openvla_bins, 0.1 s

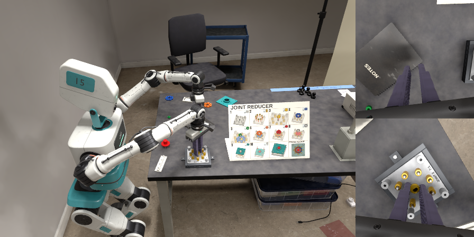R 109 179 1366, 6 82 58, -71 44 -55, 20. L 123 -10 1513, 6 82 58, 11 57 -82, 18. Base. Camera 990, -6 -82 -57

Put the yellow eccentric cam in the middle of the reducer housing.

128 130 129 128 128 128 0 128 128 128 128 128 128 35 128 128 128
